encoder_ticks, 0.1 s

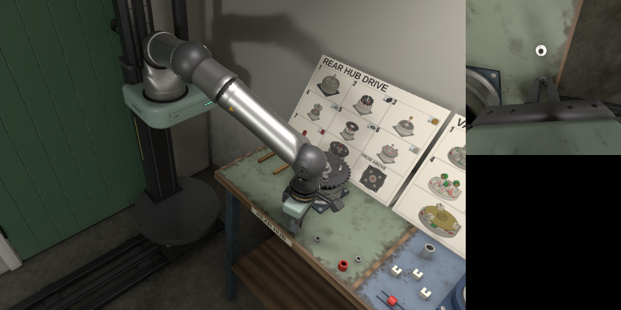R joints 19 68 39 61 -40 63 3, 718 -15 816, 1 0 -100, 27 -96 0, 13. Torso joints 510. Base. Camera 1063 -514 1559, -59 48 -65, 62 78 1
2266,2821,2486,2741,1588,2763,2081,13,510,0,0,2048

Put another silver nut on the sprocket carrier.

2267,2816,2487,2742,1590,2766,2080,7,510,0,0,2048
